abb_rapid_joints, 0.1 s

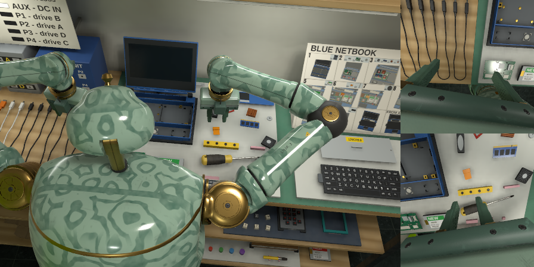R joints 136 51 -105 122 142 -105 96, 444 -209 987, 7 1 -100, 9 -100 0, 35. L joints 143 56 -103 133 148 -107 98, 391 211 1008, 9 -2 -100, -17 -98 0, 110. Torso joints 205. Base. Camera -261 -186 1842, 60 2 -80, 8 -100 3
T_ROB_R: MoveAbsJ [136.3,51.4,-104.7,122.3,141.9,-105.2,96.1], vmax, fine, tool0;
T_ROB_R: g_MoveTo 35.0;
T_ROB_L: MoveAbsJ [142.8,56.1,-102.7,132.8,147.5,-106.8,98.4], vmax, fine, tool0;
T_ROB_L: g_MoveTo 110.0;
Set_torso [205.1];
Set_base [0.0,0.0,0.0];

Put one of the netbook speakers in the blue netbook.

T_ROB_R: MoveAbsJ [129.4,46.1,-105.6,109.4,136.7,-102.9,92.4], vmax, fine, tool0;
T_ROB_R: g_MoveTo 33.8;
T_ROB_L: MoveAbsJ [142.8,56.2,-102.7,132.8,147.6,-106.8,98.3], vmax, fine, tool0;
Set_base [0.0,0.1,0.0];
